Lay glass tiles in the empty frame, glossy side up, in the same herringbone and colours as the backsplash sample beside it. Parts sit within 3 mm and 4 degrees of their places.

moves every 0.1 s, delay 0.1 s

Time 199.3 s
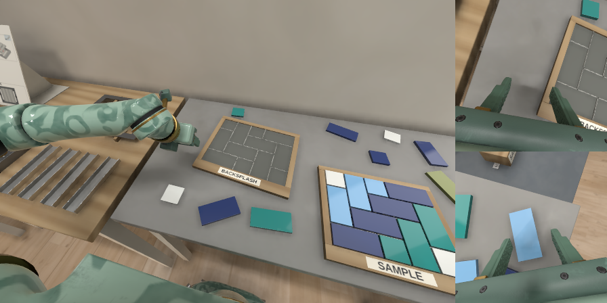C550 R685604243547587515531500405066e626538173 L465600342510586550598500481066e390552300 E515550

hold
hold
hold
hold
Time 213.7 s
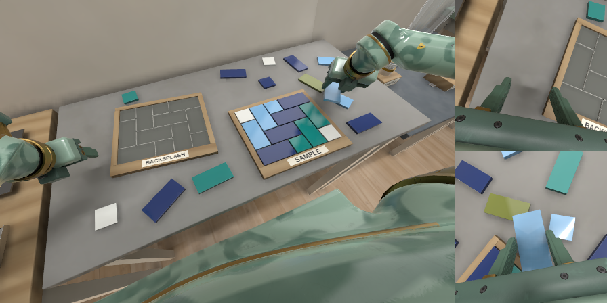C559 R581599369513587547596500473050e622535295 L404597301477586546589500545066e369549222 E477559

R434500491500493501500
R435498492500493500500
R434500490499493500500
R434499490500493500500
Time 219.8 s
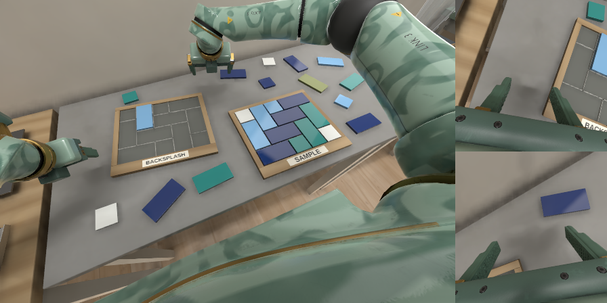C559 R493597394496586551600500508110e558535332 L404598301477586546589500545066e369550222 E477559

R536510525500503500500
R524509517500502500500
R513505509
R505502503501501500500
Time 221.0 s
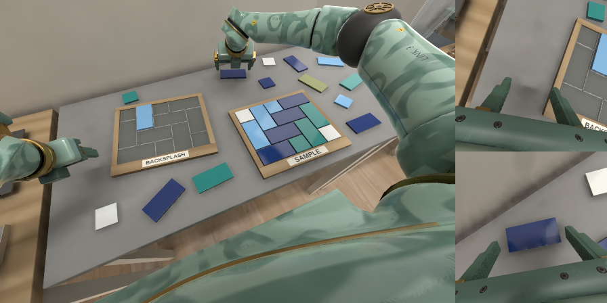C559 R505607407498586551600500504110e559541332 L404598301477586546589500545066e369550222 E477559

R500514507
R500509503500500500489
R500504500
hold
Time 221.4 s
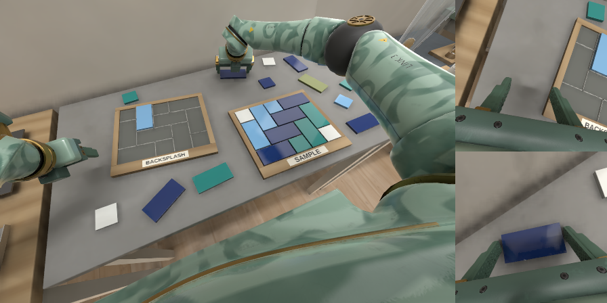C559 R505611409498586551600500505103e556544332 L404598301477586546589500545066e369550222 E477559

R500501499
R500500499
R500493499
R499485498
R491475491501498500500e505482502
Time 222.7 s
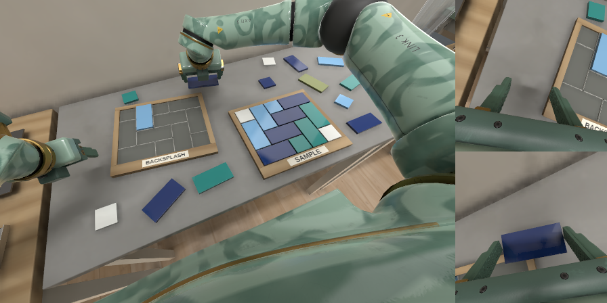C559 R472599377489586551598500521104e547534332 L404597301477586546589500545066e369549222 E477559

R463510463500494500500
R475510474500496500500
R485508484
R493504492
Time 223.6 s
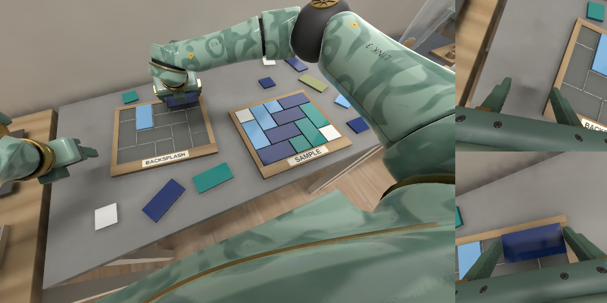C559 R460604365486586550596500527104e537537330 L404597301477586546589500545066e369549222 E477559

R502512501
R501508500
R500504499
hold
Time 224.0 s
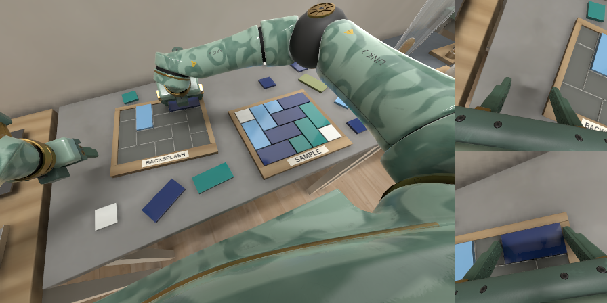C559 R461608365486586550596500528104e537540330 L404597301477586546589500545066e369549222 E477559

hold
R500500500500500500510
hold
hold
R501499499
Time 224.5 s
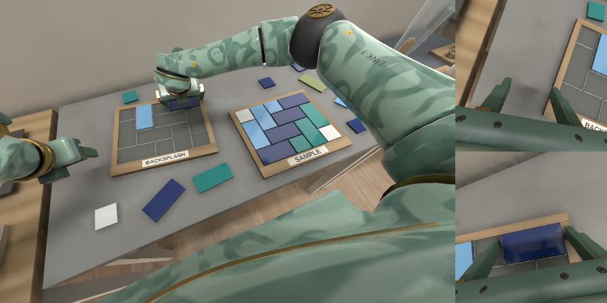C559 R460608365486586550596500528110e537540330 L404597301477586546589500545066e369549222 E477559

R501495499 L501500506
R500487499 L503500517
R507480501500502500500 L505501532
R520474504499504500500 L507502547501500500500
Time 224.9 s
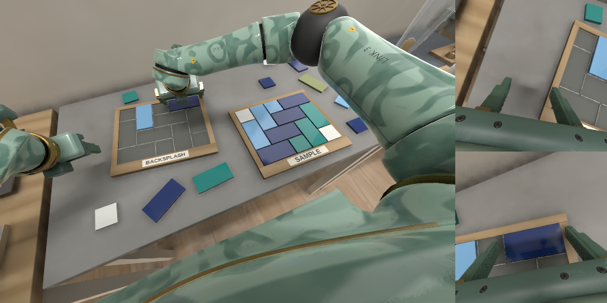C559 R461604365486586550596500527110e539537331 L405598308477586546589500545066e371551228 E477559

R537475507499508500460e529478505 L509503556e517498547
R554482510499511500460 L510503559501500501500e520487550
R564490511499514499460 L509502560502500501500e523485548
R567496512499514499485 L509501559502500501500e527487545
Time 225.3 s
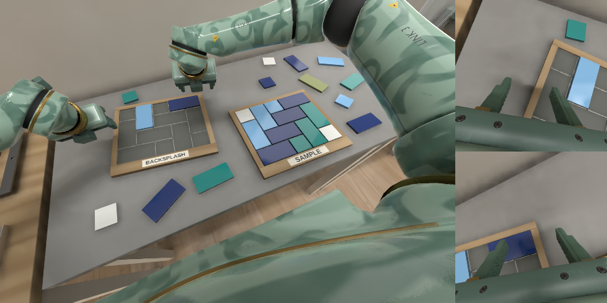C559 R484595369495586551599500510070e554529332 L408600334476585547589500545066e379548248 E477559

R567499511499515499500 L508502559e531492543
R567500512499515500500 L508502560e536492542
R568500512499515500500 L508502556502500501500e538496538
R568500512499514500500 L508500550
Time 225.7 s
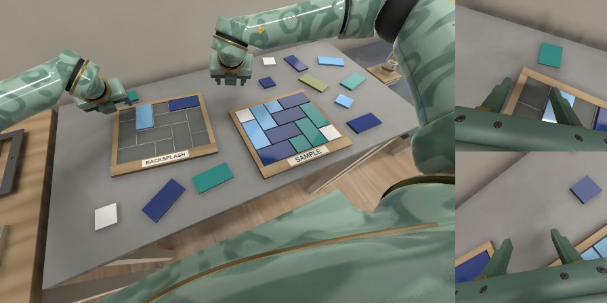C559 R508595374503587550600501492066e574528330 L411601355476585547589500545066e393545265 E477559

R567500511499514500500 L506500539
R566500511499514499500 L503500526
R566500511499515499500 L501500513
R566499511499515500500 L500499505
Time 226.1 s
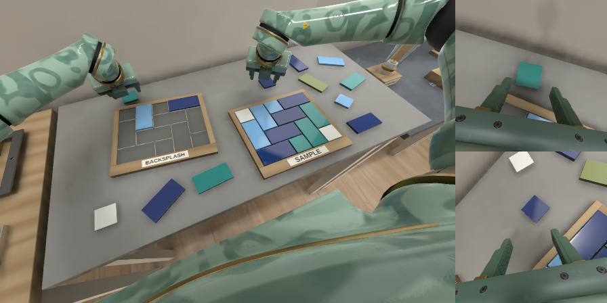C559 R539595379515587546595500470066e592529323 L412602368475584548589500545066e404546273 E477559

R566499511499514500500 L500499501
R566500511499514500500e530500479 L501499500501500500500
R566500511499514500500
R565499511500515500500
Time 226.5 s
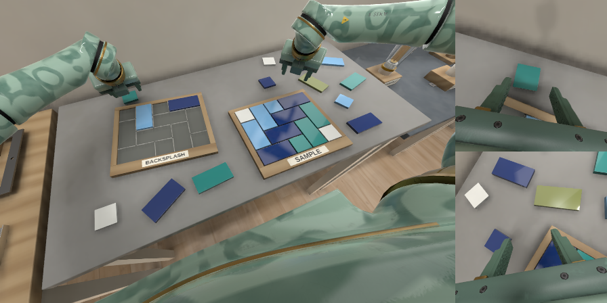C559 R567595384523588541587500451066e605530314 L413601368475584548589500545066e404546273 E477559

R565499511500515500500
R566500511500514500500 L500500499
R566501511499514500500
R566502511499514500500
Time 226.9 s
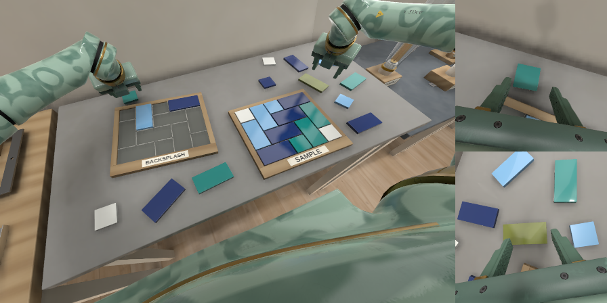C559 R594596389530589535575500434066e612532308 L413601368475584548589500545066e404546273 E477559

R562504511500513500500
R555509509500512500500e500501500
R542510507500509500500
R527508505500506500500
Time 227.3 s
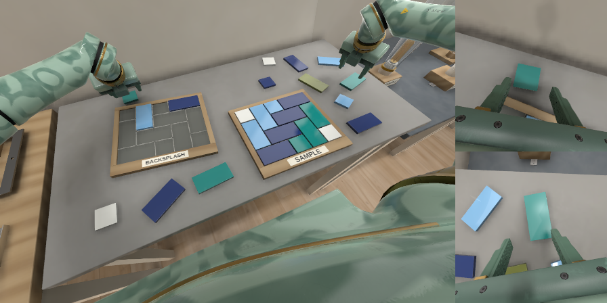C559 R614599392534589529565500424066e612533307 L412602368475584548589500545066e404546273 E477559

R514506503
R505502501
hold
hold
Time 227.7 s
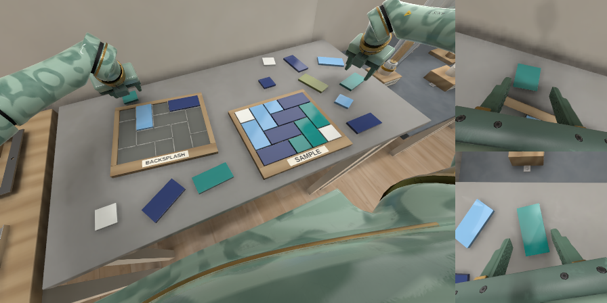C559 R618601393535589529563500423066e612534308 L412602368475584548589500545066e404546273 E477559

R499499500500501500500
hold
L500499499
hold
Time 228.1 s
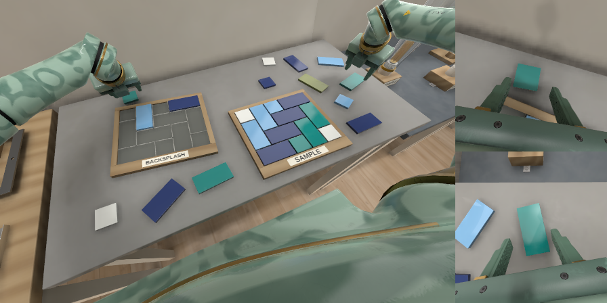C559 R617601393535589528563500422066e612534308 L413602368475584548589500545066e404546273 E477559

hold
hold
R507507504
R513515508501499500500
R514520508
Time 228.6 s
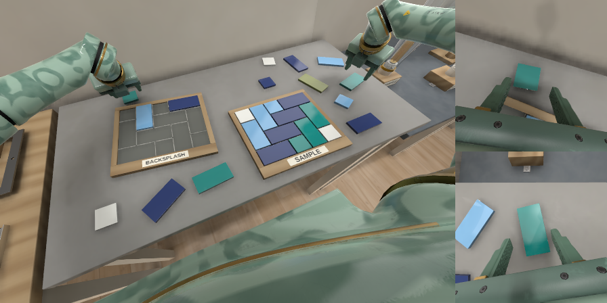C559 R619603394535589528563500422066e610535310 L413602368475584548589500545066e404546273 E477559

R510519505
R505514502
R502509501500500499479
R501504500
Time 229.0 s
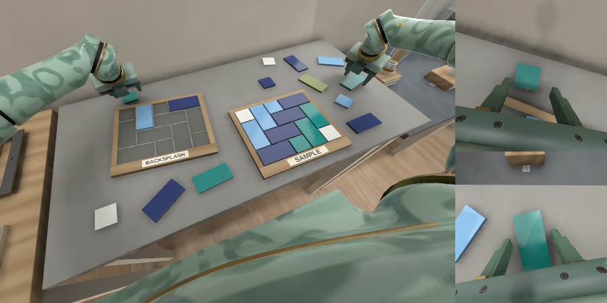C559 R623610396535589529563500423055e608538312 L413602368475584548589500545066e404546273 E477559

hold
R500501499
R500500499
R500493499
R498485499500499500500
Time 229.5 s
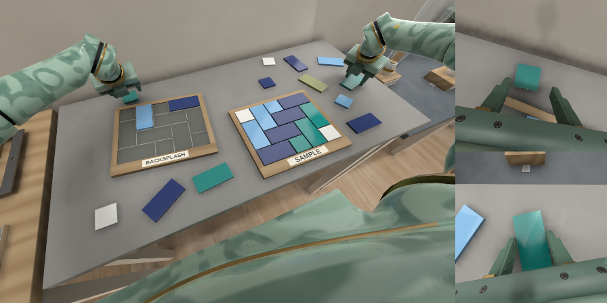C559 R623610396536589529563500423049e608538311 L412602368475584548589500545066e404546273 E477559

R488475496500497500500
R474471491500494500500
R457477485500491500500
R444486481500488500500
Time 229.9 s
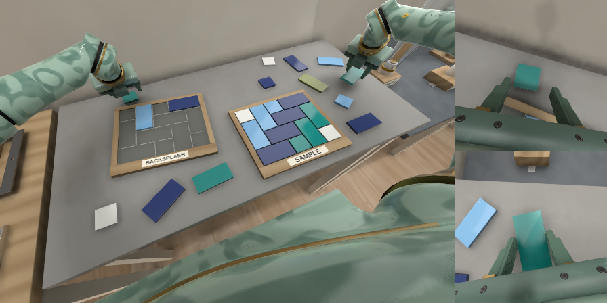C559 R613600393533589532569500428049e612534307 L412602368475584548589500545066e404546273 E477559

R437493479500486500500
R435497479500486501500
R435499478500486501500e496495505
R436500478499486500500
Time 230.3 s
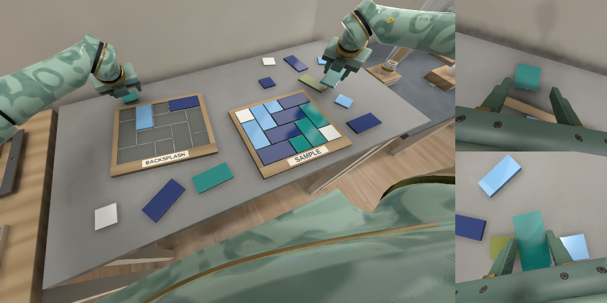C559 R584598384525589539583500445049e613533306 L413602368475584548589500545066e404546273 E477559

R436499478499485500500
R435500478499485501500
R435500478500486501500
R435500479500486500500
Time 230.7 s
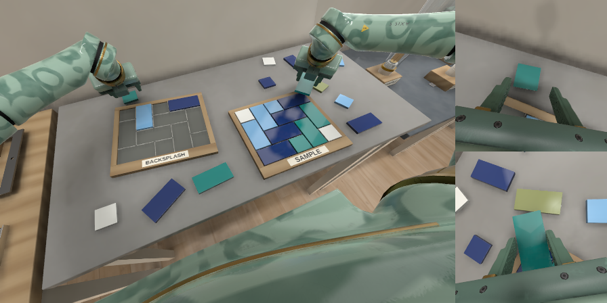C559 R561598376518589542592500461049e608532312 L413601368475584548589500545066e404546273 E477559

R435500478500485500500e473494522
R436499478500485500500
R437499478500486500500
R437499478499486500500
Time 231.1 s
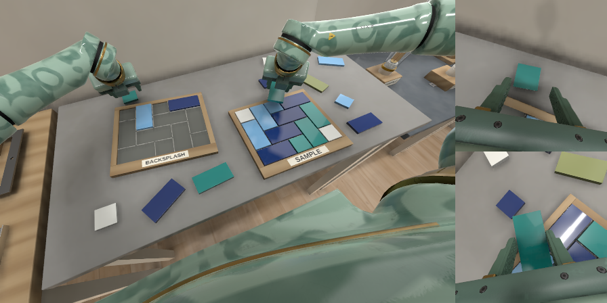C559 R531598366509589545598499483049e595529321 L413601368475584548589500545066e404546273 E477559

R436499479499486501500
R436499479500486501500
R437499478500486501500e453497516
R437500478500486500500
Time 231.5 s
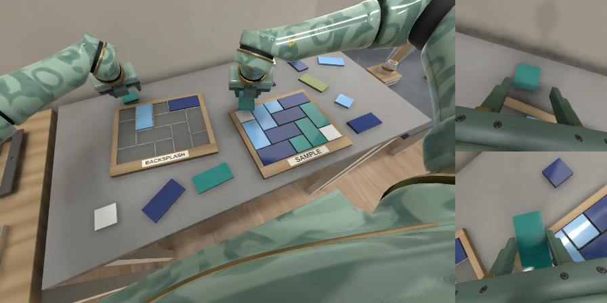C559 R508598359500589546600500500049e577529329 L413602368475584548589500545066e404546273 E477559

R437500479500486500500
R438503479500486500500
R443506481500487501500
R452510483500489501500
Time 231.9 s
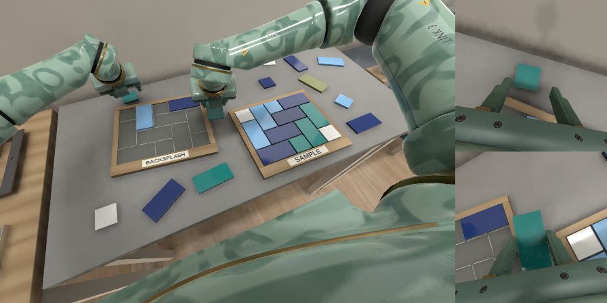C559 R480601349491589544598500521049e556531332 L413602368475584548589500545066e404546273 E477559

R467509488500492501500
R480507493500495500500
R491503498
hold
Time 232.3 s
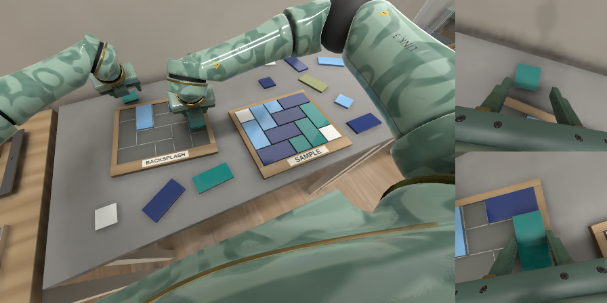C559 R472604347488589544596500527049e547534332 L413602368475584548589500545066e404546273 E477559

hold
hold
hold
R501503499500499500500 L494505507
R501506500 L488512513
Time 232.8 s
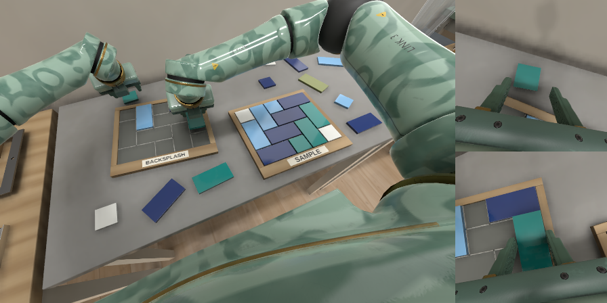C559 R472604347488589544596500527049e548534332 L412602369475584548589500545066e405546274 E477559

R501508500 L488516514500499500500
R501507500 L491516510
R501506499 L495512505
R500505499 L498507502
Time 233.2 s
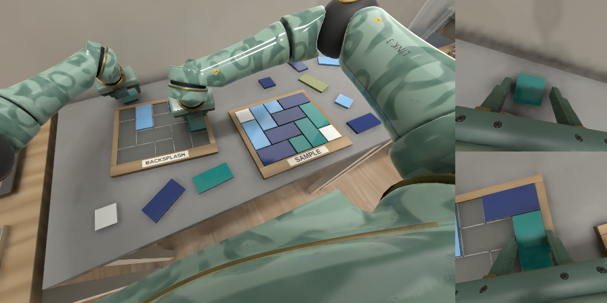C559 R472608347488589544596500528050e548536332 L407609373475584548589500546066e412550276 E477559

R500504499 L500503500
hold
hold
hold
R501500500500500500510 L500500500501500500479
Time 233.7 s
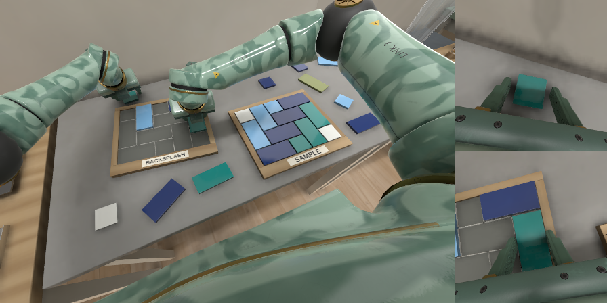C559 R472608347487589544596500528049e548537332 L408610373475584548589500546066e412551276 E477559

R501500500500500500507
hold
R499500499
R499499499 L500498500
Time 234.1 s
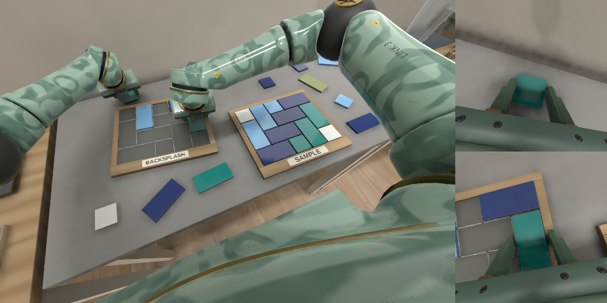C559 R472608347487589543596500528057e548537332 L407610373475584549589500546049e412551276 E477559

R500492499 L500492500
R503484500 L502483498
R514476499500504500500 L508475490500501500500
R529473498500509500510e522478501 L515472479500502500500
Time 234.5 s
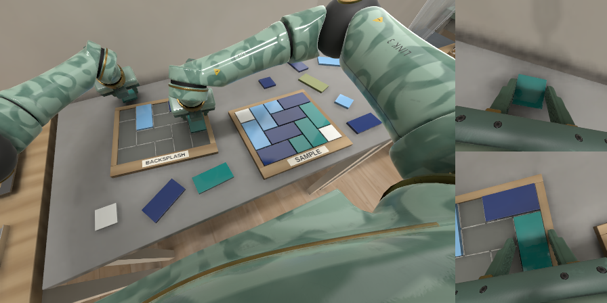C559 R473604347488589543596500527056e550533332 L408606373475584549589500546049e408548275 E477559

R547476498500514500500e533478499 L525479466499504500500
R562483498500519500500 L533488456499505500500
R570490497499521500500 L537494451499505500500
R572497497499522499500 L538499449499505500500e479490485
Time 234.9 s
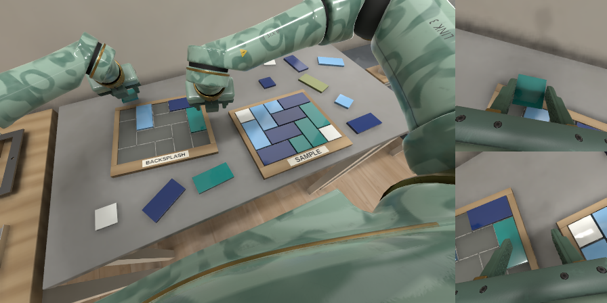C559 R493596347496589545600501506066e567527331 L419598359478583550591500541049e396543268 E477559

R570500497499522499500 L538501450499506500500e485487490
R570501497499522499500 L537501450499506500500e490489493
R571500497499521500500 L537502450499505500500e495489496
R571500496499522500500 L537503451499505500500e500486500
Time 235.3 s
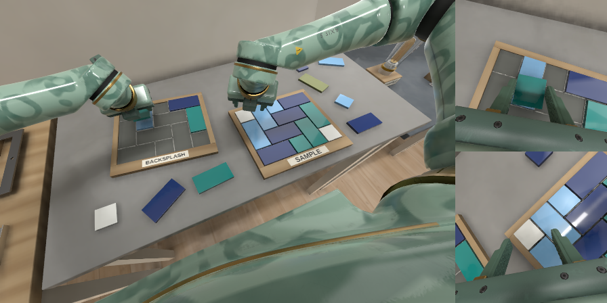C559 R522595346510590543597501476066e590526324 L435598338481583552594500534049e391538264 E477559

R571500496500522499500 L534507456499505500500e504489504
R570501496499522499500 L529512462499504500500e507490507
R570500497499522500500 L520512473499503499500e508493507
R571500496499522500500 L513508483e506497505
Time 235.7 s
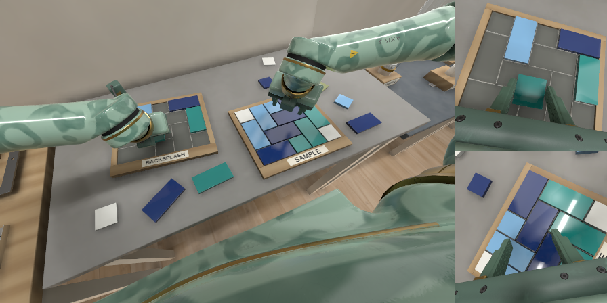C559 R551595344522590537586500448066e611529309 L448602322485584553596500528049e393534266 E477559

R571500496500521499500 L506504492e502502502
R570500496500521499500
R570502496500522499500
R569504496500522500500
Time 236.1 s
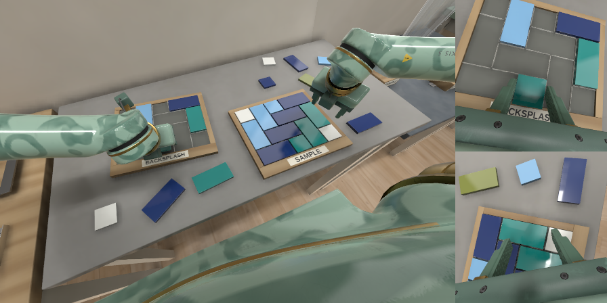C559 R583595343532591527564500423066e625536289 L450603319486584552596499527049e393534267 E477559

R563508497500520500500
R554511497499516499500
R538510498499512499500
R524507498500507499500
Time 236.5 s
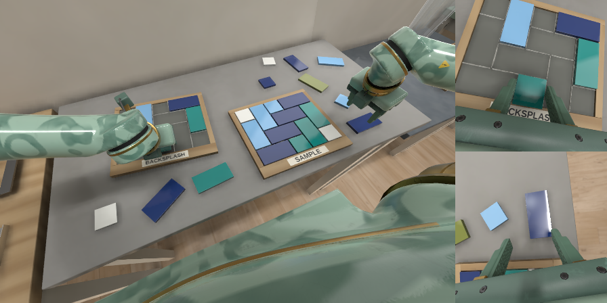C559 R603598342537591519546500411066e630540276 L450603319486584552596500527049e393534267 E477559

R512504498
R504502499500501500500
R500500500500501500500
hold
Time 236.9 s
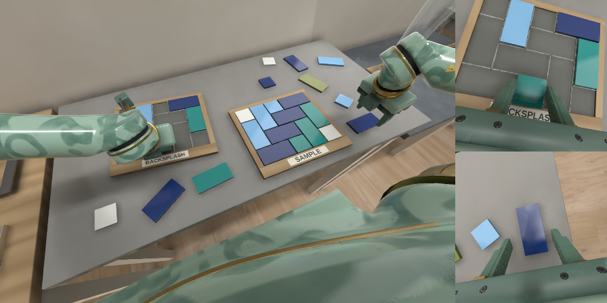C559 R608600341538591517542500409066e630540275 L450603319486584552596500527049e393534267 E477559

R501501500
R507507502 L502502500
R513515505500499500500e500496499 L503504501e506497504
R514519506 L502505501e506496504
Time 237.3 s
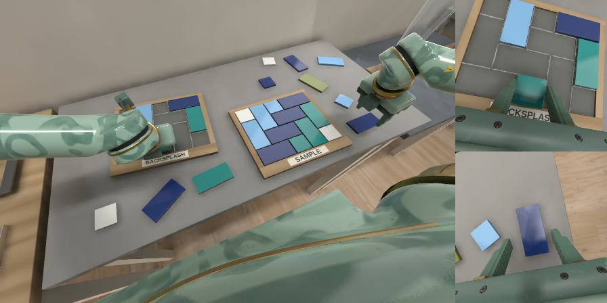C559 R609602342539591517541500409066e630540275 L450604319486584552596499527049e394534267 E477559

R510519505 L501504501e506494504
R505515502 L500506499e503501502
R502510501 L499506500
hold
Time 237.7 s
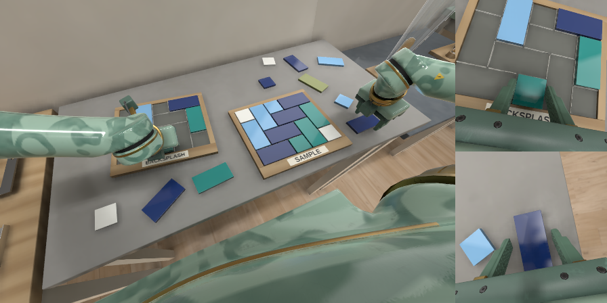C559 R613610344539591518542500409066e630540276 L451607320486584552596500527049e395534268 E477559

R500501499 L500501499
hold
hold
R500499500500500500479 L500500500500499501510
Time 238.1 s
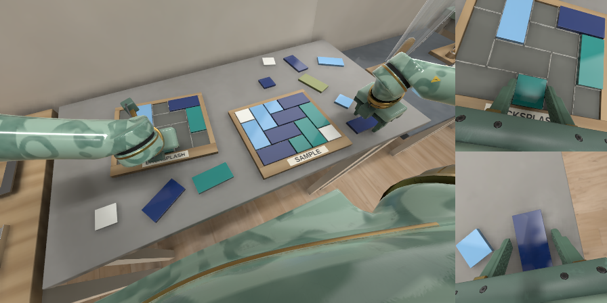C559 R613611344539591518542500409066e630540276 L451607320486584552596500527049e395534268 E477559

L500500500500499501507
L500499500500500500500
hold
R500498499 L500498499
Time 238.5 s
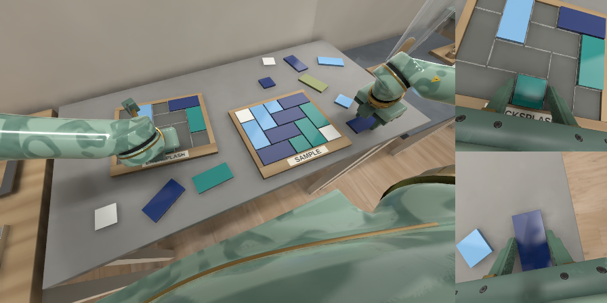C559 R613610344539591518542500409050e630540276 L451607320485584552596500527056e396534268 E477559

R500492499 L500492499
R498484500501499500500 L501484499500501500500
R488476500501493500500 L505476496500506500500
R474472501500486499500 L510474491499512500510
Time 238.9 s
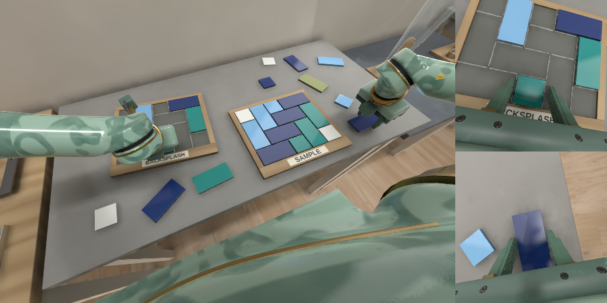C559 R612606344538591519543500410050e630540275 L451603319486584552597500526056e395531267 E477559

R457478502500478499500 L516481486498519500500
R444487502500471500500 L521490482497525500500
R437495503500467500500 L524496480497529500500
R436498503500466500500 L525499480497530500500e493496494
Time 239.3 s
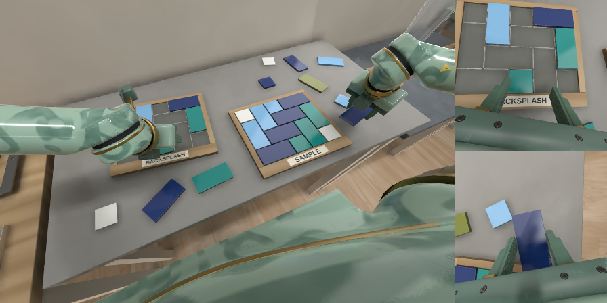C559 R590599345529590532575500434050e629537281 L460596312504586551600501491066e391527265 E477559

R435499502500466500500 L525500479497530500500e496496496
R435499501500466501500 L525500479497529500500e499496498
R435499501500466501500 L525500478497529501500
R435500501500466501500 L524500478497529501500
